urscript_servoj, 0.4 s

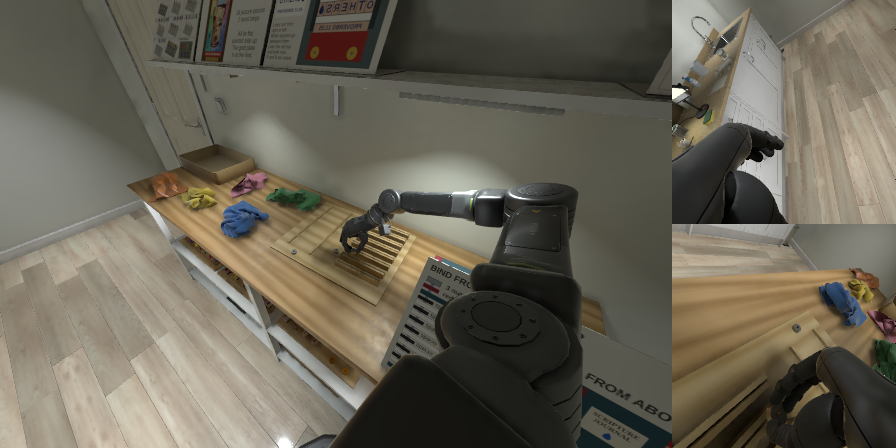R joints 63 87 -84 92 115 -39 -45, 406 -472 83, 0 0 -100, 83 56 0, 13, tips 15 32 124, 24 60 125, 7 60 125, -10 42 56, -22 42 51. L joints 100 94 -61 141 83 -105 70, 275 381 344, 0 0 -100, -87 -50 0, 96, tips 15 12 123, 21 -106 124, 4 -106 125, -13 -107 122, -28 -104 102. Torso joints 378. Base. Head -43 39. Camera 53 -60 622, 57 -53 -62, -68 -73 0
servoj([1.1033, 1.5182, -1.4596, 1.6068, 2.0051, -0.6884, -0.7928]) # right
rq_move(221) # right
set_thumb([0.015, 0.032, 0.124]) # right
set_index([0.024, 0.060, 0.125]) # right
set_middle([0.007, 0.060, 0.125]) # right
set_ring([-0.010, 0.042, 0.056]) # right
set_little([-0.022, 0.042, 0.051]) # right
servoj([1.7409, 1.6449, -1.0628, 2.4646, 1.4531, -1.8328, 1.2296]) # left
rq_move(0) # left
set_thumb([0.015, 0.012, 0.123]) # left
set_index([0.021, -0.106, 0.124]) # left
set_middle([0.004, -0.106, 0.125]) # left
set_ring([-0.013, -0.107, 0.122]) # left
set_little([-0.028, -0.104, 0.102]) # left
set_torso([0.378])
set_base([0.000, 0.000, 0.0000])
set_head([-0.7532, 0.6726])

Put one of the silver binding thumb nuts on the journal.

servoj([1.0542, 1.6689, -1.4652, 1.5435, 2.3398, -0.9358, -1.4130]) # right
rq_move(254) # right
set_thumb([0.016, 0.042, 0.122]) # right
set_index([0.023, 0.054, 0.124]) # right
set_middle([0.006, 0.056, 0.123]) # right
set_little([-0.021, 0.041, 0.051]) # right
set_head([-0.7506, 0.6718])
